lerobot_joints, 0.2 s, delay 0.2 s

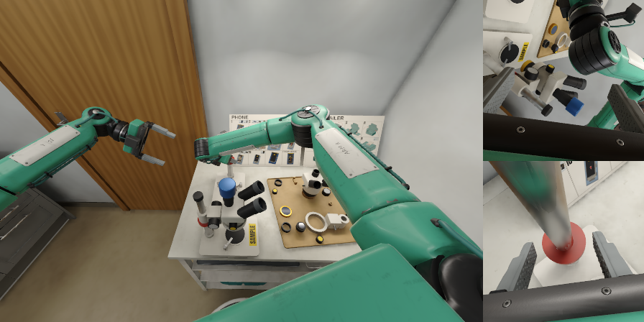R joints 91 15 -112 81 -124 89 121, 720 -140 154, 44 -51 -74, -75 -66 1, 66. L joints 81 37 -77 76 -42 77 -150, 646 96 327, -29 -81 -50, 9 -55 83, 110. Torso joints 710. Base. Camera 137 -24 687, 70 -22 -68, -30 -95 0
{"right_j1.pos": 90.7, "right_j2.pos": 15.3, "right_j3.pos": -112.4, "right_j4.pos": 81.4, "right_j5.pos": -123.9, "right_j6.pos": 89.1, "right_j7.pos": 121.4, "right_grip.pos": 60, "left_j1.pos": 80.7, "left_j2.pos": 37.0, "left_j3.pos": -76.7, "left_j4.pos": 76.1, "left_j5.pos": -41.8, "left_j6.pos": 77.4, "left_j7.pos": -150.4, "left_grip.pos": 100, "t1.pos": 710.3, "forward.pos": 0.0, "left.pos": 0.0, "turn_left.pos": 0.0}

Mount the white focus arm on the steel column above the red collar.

{"right_j1.pos": 91.6, "right_j2.pos": 15.0, "right_j3.pos": -111.6, "right_j4.pos": 83.2, "right_j5.pos": -123.1, "right_j6.pos": 91.0, "right_j7.pos": 122.1, "right_grip.pos": 60, "left_j1.pos": 80.7, "left_j2.pos": 37.0, "left_j3.pos": -76.7, "left_j4.pos": 76.1, "left_j5.pos": -41.8, "left_j6.pos": 77.4, "left_j7.pos": -150.4, "left_grip.pos": 100, "t1.pos": 710.2, "forward.pos": 0.0, "left.pos": 0.0, "turn_left.pos": 0.0}
